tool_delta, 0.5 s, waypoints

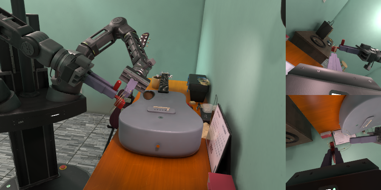R -81 229 636, 87 49 -10, 13 -3 99, 13. L -43 260 722, -20 13 -97, -86 -49 11, 0. Camera 1265, 2 34 94, 100 -4 0

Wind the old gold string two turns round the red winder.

R500499500500500500487 L500500495500500500501
